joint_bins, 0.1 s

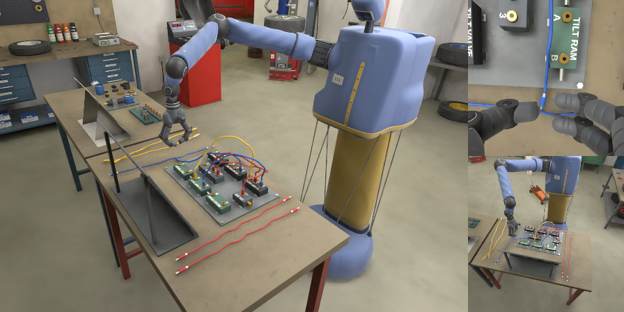R joints 109 38 -122 79 -70 21 133, 905 -348 109, 1 7 -100, 100 -2 1, 15, tips 0 -19 159, 15 18 160, -15 18 160. Torso joints 690. Base. Camera 1506 856 830, -53 -68 -51, -79 61 1

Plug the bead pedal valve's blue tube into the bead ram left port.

121 132 131 127 137 130 129 25 128 128 128 128 128 128 128 128 128 129 128 128 128
